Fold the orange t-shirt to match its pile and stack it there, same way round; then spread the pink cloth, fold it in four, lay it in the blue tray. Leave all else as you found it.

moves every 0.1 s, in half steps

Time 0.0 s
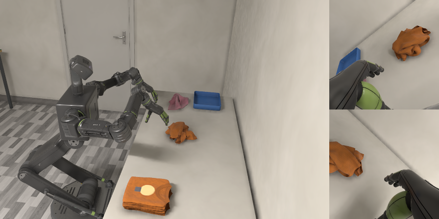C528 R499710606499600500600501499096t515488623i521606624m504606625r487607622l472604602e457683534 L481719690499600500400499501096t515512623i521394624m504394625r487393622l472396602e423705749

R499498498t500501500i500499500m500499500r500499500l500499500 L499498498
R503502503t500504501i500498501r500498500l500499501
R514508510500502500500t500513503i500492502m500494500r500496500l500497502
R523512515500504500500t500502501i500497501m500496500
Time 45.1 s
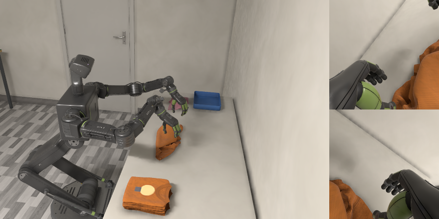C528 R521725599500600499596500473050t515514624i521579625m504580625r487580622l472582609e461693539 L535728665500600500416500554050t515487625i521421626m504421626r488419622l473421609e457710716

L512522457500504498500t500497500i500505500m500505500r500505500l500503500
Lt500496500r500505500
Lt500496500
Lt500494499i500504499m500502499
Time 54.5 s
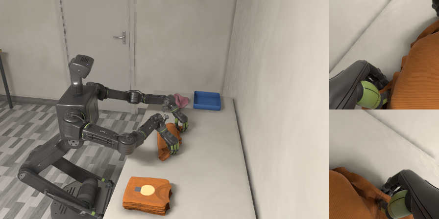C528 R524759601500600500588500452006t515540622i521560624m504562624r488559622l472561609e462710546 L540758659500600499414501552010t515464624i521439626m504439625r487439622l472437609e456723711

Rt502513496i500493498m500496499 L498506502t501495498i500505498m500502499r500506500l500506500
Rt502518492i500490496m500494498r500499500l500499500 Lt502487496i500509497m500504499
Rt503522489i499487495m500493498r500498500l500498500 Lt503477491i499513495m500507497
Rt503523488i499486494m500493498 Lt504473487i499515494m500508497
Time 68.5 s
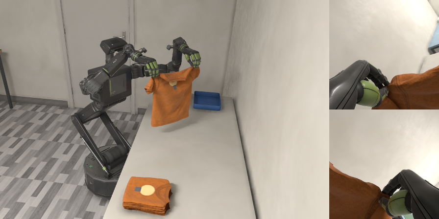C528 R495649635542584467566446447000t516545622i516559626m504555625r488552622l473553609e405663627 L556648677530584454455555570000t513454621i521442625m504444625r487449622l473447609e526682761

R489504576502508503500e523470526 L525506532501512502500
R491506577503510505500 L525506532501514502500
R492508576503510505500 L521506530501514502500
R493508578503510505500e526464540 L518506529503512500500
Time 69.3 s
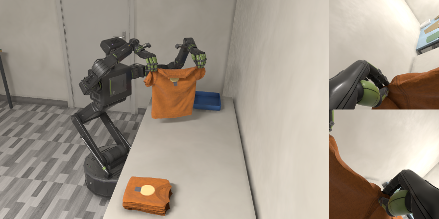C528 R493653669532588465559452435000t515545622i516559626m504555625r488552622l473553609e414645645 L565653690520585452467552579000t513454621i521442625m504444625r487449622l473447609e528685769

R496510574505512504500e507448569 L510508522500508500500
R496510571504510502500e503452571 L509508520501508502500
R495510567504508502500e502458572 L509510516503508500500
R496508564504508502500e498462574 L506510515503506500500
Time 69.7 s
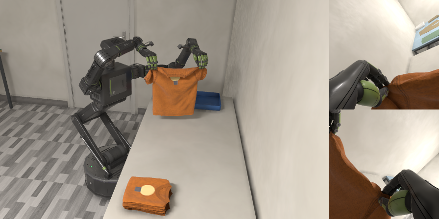C528 R493656685528589465555455429000t516545622i516559626m504555625r488552622l473553609e414635660 L568655694517586452471551581000t513454621i521442625m504444625r487449622l473447609e528687771

R498508560502508503500e498464577 L505508514502506499500
R498508557501508502500e498470574 L504508512502506499500
R497508551503508500500e506484561 L502508510500506500500
R497508541503506500500 L500506507501506502500
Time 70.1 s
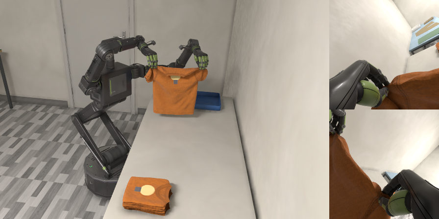C528 R493658697524590464551457425000t516545622i516559626m504555625r488552622l473553609e414629676 L569658697515586452475551582000t513454621i521442625m504444625r487449622l473447609e529688773

R497504524 L498502504
hold
hold
hold
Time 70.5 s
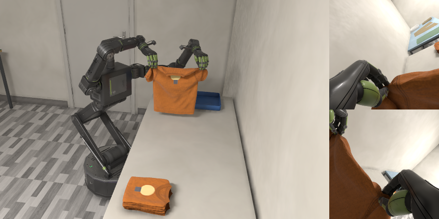C528 R493658699524590465550457425000t516545622i516559626m504555625r488552622l473553609e416629678 L569658697514587452475550583000t513454621i521442625m504444625r487449622l473447609e529688773

hold
hold
hold
R496496498
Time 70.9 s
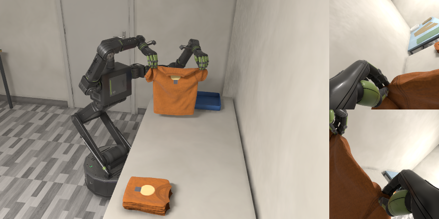C528 R493658699524590465550457425000t516545622i516559626m504555625r488552622l473553609e416629678 L569658697514587452475550583000t513454621i521442625m504444625r487449622l473447609e529688773

hold
hold
hold
hold
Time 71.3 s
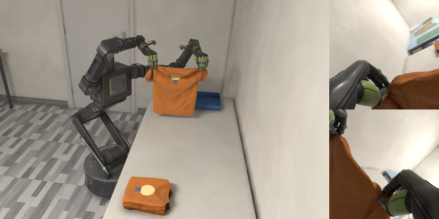C528 R493658699524590465550457425000t516545622i516559626m504555625r488552622l473553609e416629678 L569658697514587452475550583000t513454621i521442625m504444625r487449622l473447609e529688773

hold
hold
hold
hold
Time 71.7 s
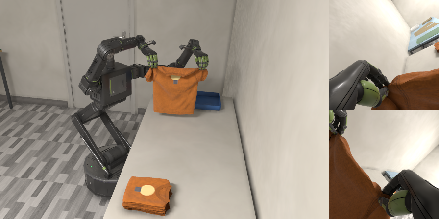C528 R493658699524590465550457425000t516545622i516559626m504555625r488552622l473553609e416629678 L569658697514587452475550583000t513454621i521442625m504444625r487449622l473447609e529688773

hold
hold
hold
hold
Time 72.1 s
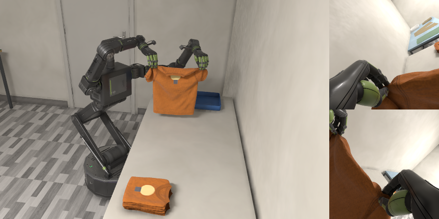C528 R493658699524590465550457425000t516545622i516559626m504555625r488552622l473553609e416629678 L569658697514587452475550583000t513454621i521442625m504444625r487449622l473447609e529688773

hold
hold
hold
hold
hold
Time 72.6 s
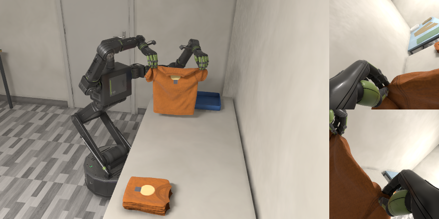C528 R493658699524590465550457425000t516545622i516559626m504555625r488552622l473553609e416629678 L569658697514587452475550583000t513454621i521442625m504444625r487449622l473447609e529688773

hold
hold
hold
R495512493501502502500 L497512492502500499500
R496528488504502502500 L498526487503502500500
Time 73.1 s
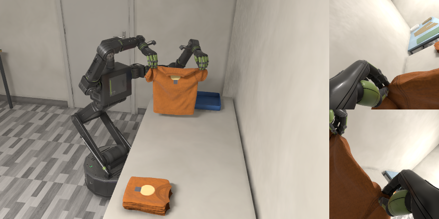C528 R493658698524590465550457425000t516545622i516559626m504555625r488552622l473553609e416629678 L569658697514587452475550583000t513454621i521442625m504444625r487449622l473447609e529689773

R497538482505502504500 L497536482506502501500
R496542481505502504500 L498538480506502501500
R496544481505502504500 L497544478506502501500
R496546481505504504500e509510481 L495546479506502501500
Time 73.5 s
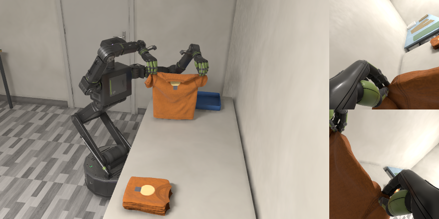C528 R493669694520593468550462422000t516545622i516559626m504555625r488552622l473553609e418632672 L569669692512589456476546585000t513454621i521442625m504444625r487449622l473447609e529694772

R497550478505504504500e507512483 L497550478506502501500
R497552478505504504500 L498552477506502501500
R496552476505504504500 L497552475508502501500
R496552476507502503500 L496552476508500501500
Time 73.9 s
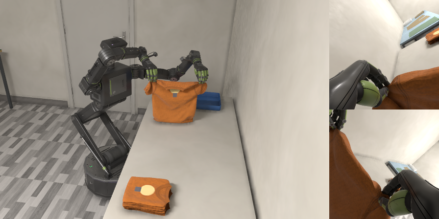C528 R492681690517594471549466419000t516545622i516559626m504555625r488552622l473553609e420635667 L569681688511591460477541588000t513454621i521442625m504444625r487449622l473447609e529699771

R497554478507502503500 L496554476507500503500e500518500
R497554478505504504500 L497552478506502501500
R497550478505504504500 L499550481506502501500
R498548480505504504500 L498548480507502503500
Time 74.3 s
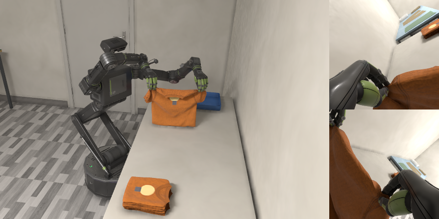C528 R492692685514596474548471417000t516545622i516559626m504555625r488552622l473553609e422639662 L569692683510593464477537590000t513454621i521442625m504444625r487449622l473447609e529704770

R498546480506502501500 L498544480508502501500
R496544481504502502500e507514485 L496542481
R496538483504502502500 L496538483504500499500
R496530488504502502500 L496530488504500499500
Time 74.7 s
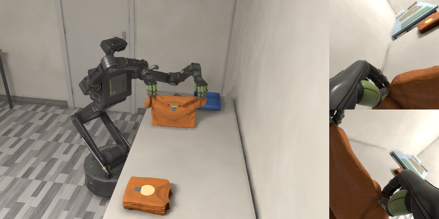C528 R492703681512597478547475415000t516545622i516559626m504555625r488552622l473553609e424643658 L569703679508595469477532592000t513454621i521442625m504444625r487449622l473447609e528707768

R497516492 L497516492
hold
hold
hold
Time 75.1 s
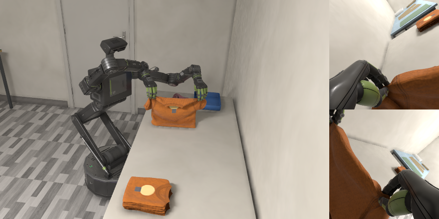C528 R492706680511597479546476415000t516545622i516559626m504555625r488552622l473553609e425644657 L569706678508595470478531592000t513454621i521442625m504444625r487449622l473447609e528708767

hold
hold
L496496498
hold
hold
L497496500
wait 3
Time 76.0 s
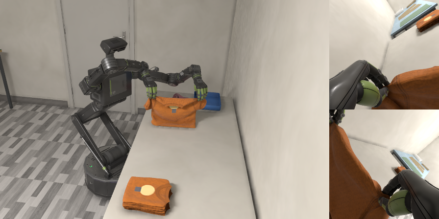C528 R492706680511597479546476415000t516545622i516559626m504555625r488552622l473553609e425644657 L569705678508595470478531592000t513454621i521442625m504444625r487449622l473447609e528708767

B501499500
B505493500
B513483500
L495498493501500502500 B523471500
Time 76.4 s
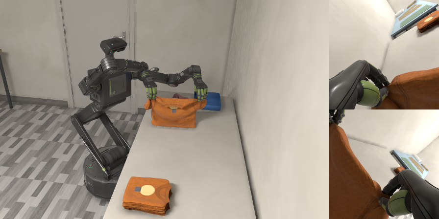C528 R492705675511597478546476415000t516545622i516559626m504555625r488552622l473553609e424644653 L569705673508595469477532592000t513454621i521442625m504444625r487449622l473447609e528708763

B530462500
B534457500
B534457500
B532460500
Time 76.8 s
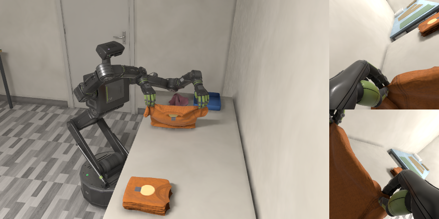C528 R491706652511597479546477415000t516545622i516559626m504555625r488552622l473553609e423644630 L567705649507595470477531592000t513454621i521442625m504444625r487449622l473447609e527708740

B526467500
B518477500
B509489500
hold
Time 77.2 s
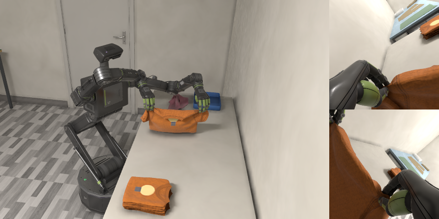C528 R490706638511597479546477415000t516545622i516559626m504555625r488552622l473553609e423644616 L567705636508595470477530592000t513454621i521442625m504444625r487449622l473447609e526708727

hold
hold
hold
hold
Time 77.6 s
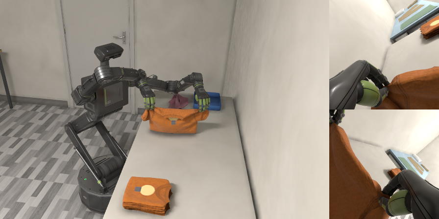C528 R490705640511597479546476415000t516545622i516559626m504555625r488552622l473553609e423644617 L567705638507595470477531592000t513454621i521442625m504444625r487449622l473447609e526708727

hold
hold
hold
hold
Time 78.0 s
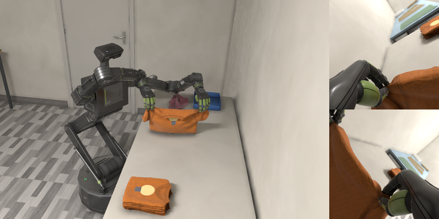C528 R490706640511597479546476415000t516545622i516559626m504555625r488552622l473553609e423644617 L567705637507595470477531592000t513454621i521442625m504444625r487449622l473447609e526708727

hold
hold
hold
hold
hold
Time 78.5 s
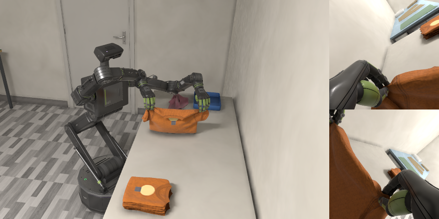C528 R490706639511597479546476415000t516545622i516559626m504555625r488552622l473553609e423644617 L567705637507595470477531592000t513454621i521442625m504444625r487449622l473447609e526708727

R497516492503500500500 L497514492503500500500
R497534482 L497532482
R500546476504502502500 L500546476506502501500
R501550473504502502500 L499552474506502501500
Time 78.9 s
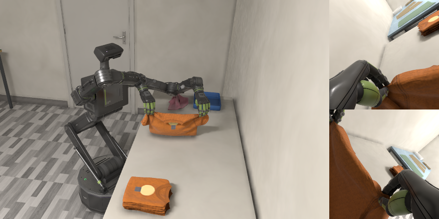C528 R490712636510598481546478414000t516545622i516559626m504555625r488552622l473553609e424647613 L567712634507596472478528593000t513454621i521442625m504444625r487449622l473447609e526710724

R501554473507502503500 L499554474506502501500
R499554471507502503500 L499554474506502501500
R499554471506502501500e506526481 L498554472506500501500
R499552474506502501500 L496552473507500500500
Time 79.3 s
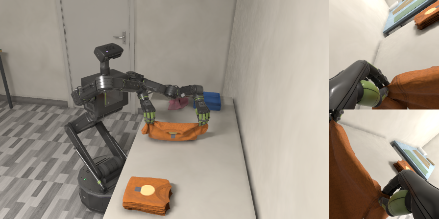C528 R491726630508599486545484412000t516545622i516559626m504555625r488552622l473553609e425654608 L568726628505597477478523595000t513454621i521442625m504444625r487449622l473447609e524714720

R500544478504502502500 L498546480
R499536481504502502500 L497538482503502500500
R499520488 L498520490503502500500
hold
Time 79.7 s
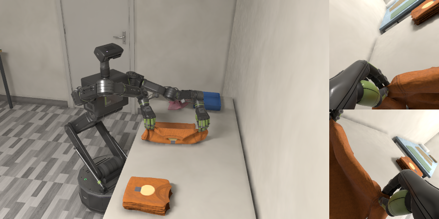C528 R491733626506599488544486411000t516545622i516559626m504555625r488552622l473553609e426658605 L568733624504598480479521596000t513454621i521442625m504444625r487449622l473447609e523716716

hold
hold
hold
hold
hold
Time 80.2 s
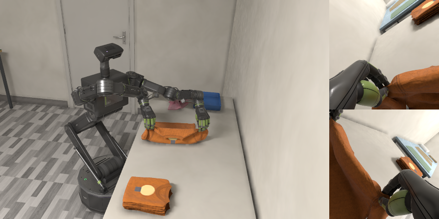C528 R491733626506599488544486412000t516545622i516559626m504555625r488552622l473553609e426658605 L568733625504598480479521596000t513454621i521442625m504444625r487449622l473447609e523716716

B504495500
B513485500
B523473500
B530465500
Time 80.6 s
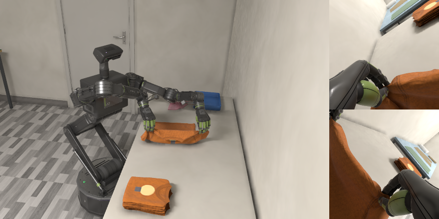C528 R491733617506599487545486412000t516545622i516559626m504555625r488552622l473553609e426658597 L567733615505598479479521595000t513454621i521442625m504444625r487449622l473447609e523716708

L498502490 B532462500
R499500498 B529466500
B521475500
B510488501
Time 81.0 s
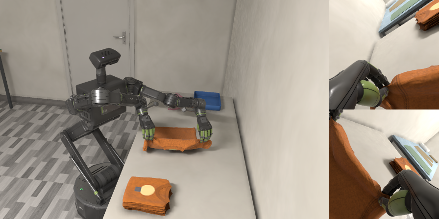C528 R491734598506599489544487411000t516545622i516559626m504555625r488552622l473553609e426658578 L567734596504598480479520596000t513454621i521442625m504444625r487449622l473447609e522716689

hold
hold
hold
hold
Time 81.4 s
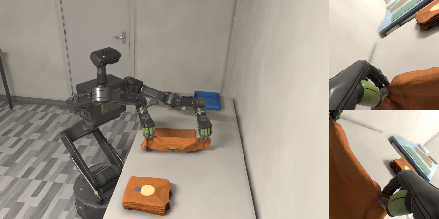C528 R491733600506599487545486412000t516545622i516559626m504555625r488552622l473553609e426658578 L567733598505598479479521595000t513454621i521442625m504444625r487449622l473447609e522716689

hold
hold
hold
hold
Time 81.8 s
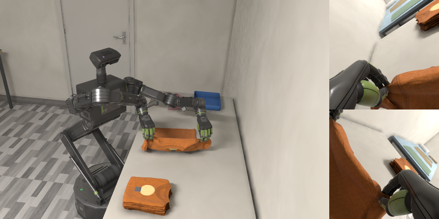C528 R491733599506599488545486412000t516545622i516559626m504555625r488552622l473553609e426658577 L567733597505598480479521596000t513454621i521442625m504444625r487449622l473447609e522716688

hold
hold
hold
hold
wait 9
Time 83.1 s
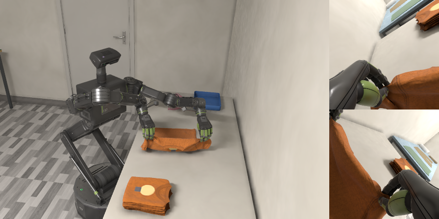C528 R491733599506599488545486412000t516545622i516559626m504555625r488552622l473553609e426658577 L567733597504598480479521595000t513454621i521442625m504444625r487449622l473447609e522716688

R496504488 L496502488
R496510476500502500500 L496508476499500498500
R495514469 L495514469
R497516468500504500500 L495518469497500500500
